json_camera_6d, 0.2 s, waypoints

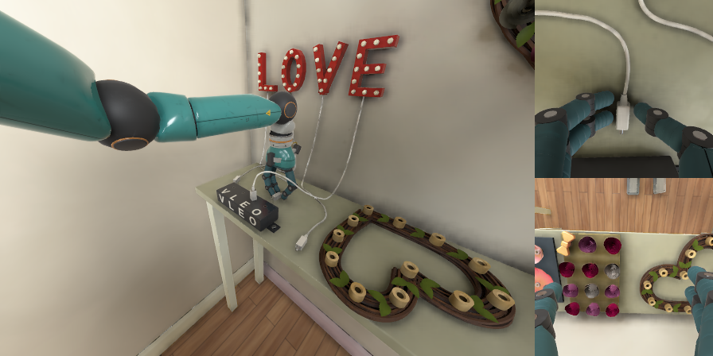R 329 53 45, 0 87 48, -78 -30 55, 126, tips 0 -75 146, 12 74 147, -12 74 147. L 36 43 528, 1 88 48, 67 35 -65, 20, tips 0 19 145, 12 -18 146, -12 -19 146. Base. Head 39 29. Camera 310, 0 -87 -48
{"right": {"position": [0.329, 0.053, 0.045], "rotation": [-0.628, 0.377, -0.681, -0.778, -0.305, 0.550], "gripper": 0.126, "thumb": [0.000, -0.075, 0.146], "index": [0.012, 0.074, 0.147], "middle": [-0.012, 0.074, 0.147]}, "left": {"position": [0.036, 0.043, 0.528], "rotation": [0.741, -0.330, 0.585, 0.671, 0.349, -0.654], "gripper": 0.020, "thumb": [0.000, 0.019, 0.145], "index": [0.012, -0.018, 0.146], "middle": [-0.012, -0.019, 0.146]}, "base": [0.000, 0.000, 0.000], "head": [0.679, 0.506]}

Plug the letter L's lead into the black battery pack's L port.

{"right": {"position": [0.329, 0.053, 0.045], "rotation": [-0.628, 0.377, -0.681, -0.778, -0.305, 0.549], "gripper": 0.126, "thumb": [0.000, -0.075, 0.146], "index": [0.012, 0.074, 0.147], "middle": [-0.012, 0.074, 0.147]}, "left": {"position": [0.036, 0.043, 0.529], "rotation": [0.741, -0.331, 0.584, 0.671, 0.349, -0.654], "gripper": 0.023, "thumb": [0.000, 0.021, 0.146], "index": [0.012, -0.019, 0.147], "middle": [-0.012, -0.019, 0.147]}, "base": [0.000, 0.000, 0.000], "head": [0.678, 0.506]}
